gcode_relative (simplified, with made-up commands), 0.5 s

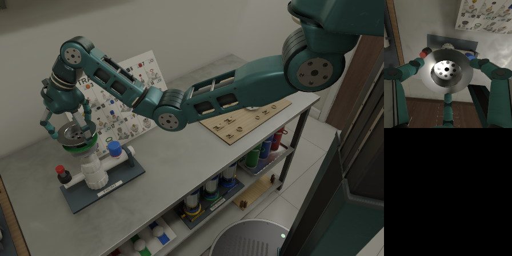R 655 80 261, 0 0 -100, -84 -54 0, 101, tips 0 -61 152, 50 29 152, -50 29 152. Base. Camera 171 529 783, 21 -70 -68, -96 -27 -2

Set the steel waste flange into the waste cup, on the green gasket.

G91 G1 X0.1 Y0.3 Z-9.2 A0.0 B0.0 C0.0 S86.1
